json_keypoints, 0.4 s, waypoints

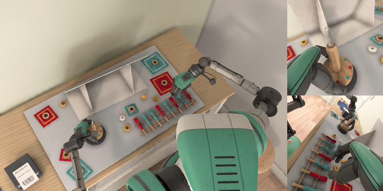R 393 -281 944, -1 12 -99, 7 99 12, 28, tips 15 25 125, 24 68 126, 6 68 125, -10 41 66, -21 39 59. L 480 180 856, -14 -45 -88, -96 28 1, 80, tips 15 1 124, 24 -94 126, 6 -94 126, -10 -43 56, -22 -41 52. Base. Camera -45 374 2261, 35 -33 -88, -57 -82 8
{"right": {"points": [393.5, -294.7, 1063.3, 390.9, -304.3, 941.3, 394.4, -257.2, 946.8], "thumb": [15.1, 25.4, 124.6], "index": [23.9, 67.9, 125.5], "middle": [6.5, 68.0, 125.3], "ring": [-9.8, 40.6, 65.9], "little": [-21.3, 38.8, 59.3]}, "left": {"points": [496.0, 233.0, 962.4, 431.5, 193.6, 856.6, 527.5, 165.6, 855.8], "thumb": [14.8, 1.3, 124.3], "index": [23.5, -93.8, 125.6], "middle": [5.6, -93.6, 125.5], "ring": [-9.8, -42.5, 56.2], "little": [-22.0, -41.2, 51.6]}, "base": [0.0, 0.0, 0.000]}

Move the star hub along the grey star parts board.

{"right": {"points": [376.0, -298.4, 997.8, 375.4, -308.6, 875.9, 375.7, -261.3, 881.2], "thumb": [15.2, 25.5, 124.6], "index": [23.8, 67.3, 125.7], "middle": [6.5, 67.5, 125.5], "ring": [-9.9, 40.7, 66.1], "little": [-21.1, 38.8, 59.1]}, "left": {"points": [495.4, 233.5, 960.7, 427.1, 195.3, 855.0, 530.3, 165.4, 853.8], "thumb": [14.8, 5.8, 124.2], "index": [23.7, -98.9, 125.5], "middle": [5.6, -99.2, 125.5], "ring": [-10.0, -42.2, 55.8], "little": [-21.7, -40.8, 52.1]}, "base": [0.1, -0.2, 0.000]}
